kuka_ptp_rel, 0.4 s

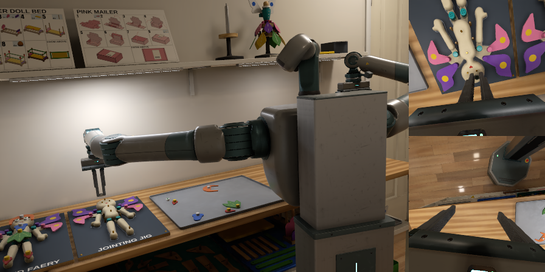R joints 127 72 -95 120 -64 109 -127, 419 -404 1112, 0 0 -100, 0 100 0, 128. L joints 81 65 -76 51 84 -92 -5, 597 733 871, 0 0 -100, -16 99 0, 15. Torso joints 632. Base. Camera -920 519 1356, 97 -18 -18, -19 -98 -8

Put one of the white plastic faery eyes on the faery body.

L: PTP_REL {A1 -0.65, A2 0.78, A3 0.08, A4 1.36, A5 0.28, A6 0.39, A7 0.59}
L: GRIP(0.0)
